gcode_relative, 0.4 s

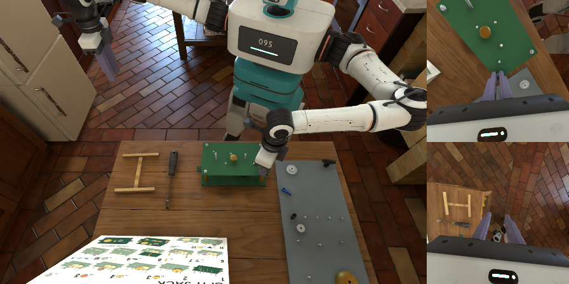R 450 -441 279, 0 0 -100, -88 -48 0, 40. L 458 162 99, 0 0 -100, -100 1 0, 9. Base. Camera 844 210 812, -47 -30 -83, -49 87 -3

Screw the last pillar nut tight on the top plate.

T2 G91 G1 X-0.3 Y-0.2 Z-0.3 A0.2 B-0.1 C-47.0 S0.1
